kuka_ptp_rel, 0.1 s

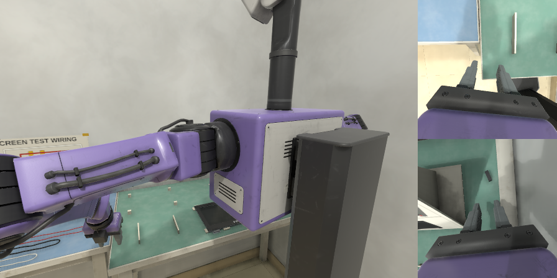R joints 61 93 85 81 101 31 -25, 450 -648 65, 50 -5 -86, -10 -99 -1, 30. L joints 82 108 64 128 56 43 -7, 362 400 76, 40 -16 -90, -37 -93 0, 44. Torso joints 820. Base. Camera -275 425 538, 82 -53 -21, -54 -84 1

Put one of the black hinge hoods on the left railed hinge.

R: PTP_REL {A1 -0.88, A2 -3.78, A3 0.90, A4 -5.60, A5 6.56, A6 -0.30, A7 -6.69}
L: PTP_REL {A1 0.00, A2 0.05, A3 0.03, A4 0.03, A5 0.01, A6 0.03, A7 -0.04}
